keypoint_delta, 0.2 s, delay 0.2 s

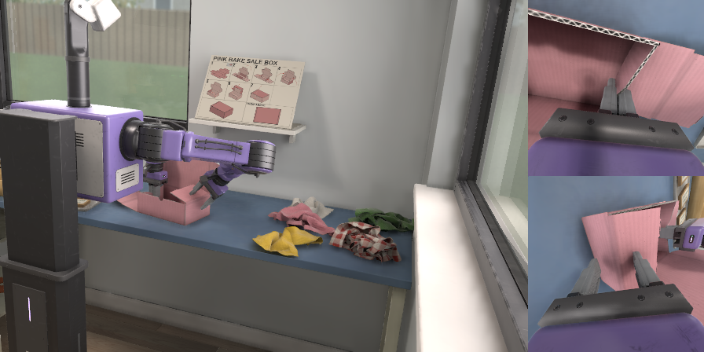R -208 542 1661, -59 75 30, -66 -66 34, 59. L -400 593 1769, 1 100 0, -89 1 45, 7. Base. Camera 629, 2 25 97, 100 -7 0

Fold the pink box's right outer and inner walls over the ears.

R453491522561516468557569472 L501514501501500496493500500 B500500500
